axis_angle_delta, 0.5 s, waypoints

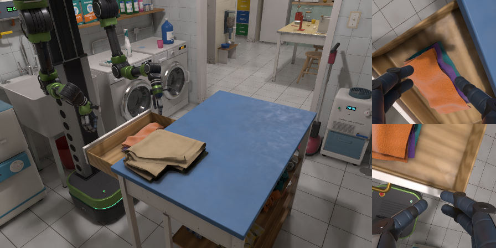R 353 -226 903, 25 -3 -97, 37 -92 13, 20, tips 0 -18 145, 12 18 146, -12 18 146. L 537 105 917, 0 -1 -100, 81 -59 0, 63, tips 0 41 146, 12 -39 147, -12 -39 147. Base. Camera 1483 -950 1638, -50 70 -51, 82 57 -3

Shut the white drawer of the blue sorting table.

right position: -3.9 1.9 -1.4; rotation: -0.24 -0.37 0.90 22.6; gripper: 1.3; thumb: 0.0 0.2 0.1; index: 0.0 -0.3 0.0; middle: 0.0 -0.4 0.0
left position: 0.0 0.0 0.0; gripper: 6.3; thumb: 0.0 0.0 0.0; middle: 0.0 0.0 0.0
base: 0.0 0.0 0.0
